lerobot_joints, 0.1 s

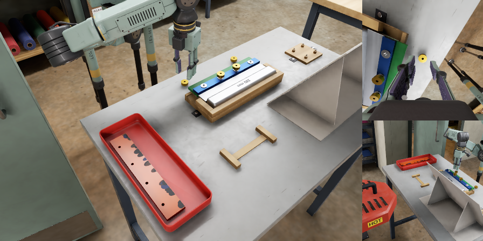R joints 49 106 -61 123 -60 104 -42, 553 97 63, 0 0 -100, -84 -55 0, 36. Torso joints 567. Base. Camera 1213 -238 603, -62 30 -73, 45 89 -1
{"j1.pos": 49.4, "j2.pos": 106.2, "j3.pos": -60.5, "j4.pos": 122.8, "j5.pos": -59.9, "j6.pos": 104.3, "j7.pos": -41.8, "grip.pos": 30, "t1.pos": 567.4, "forward.pos": 0.0, "left.pos": 0.0, "turn_left.pos": 0.0}

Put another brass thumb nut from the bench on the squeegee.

{"j1.pos": 49.4, "j2.pos": 105.9, "j3.pos": -60.9, "j4.pos": 123.1, "j5.pos": -60.3, "j6.pos": 104.1, "j7.pos": -41.7, "grip.pos": 30, "t1.pos": 567.3, "forward.pos": 0.0, "left.pos": 0.0, "turn_left.pos": 0.0}
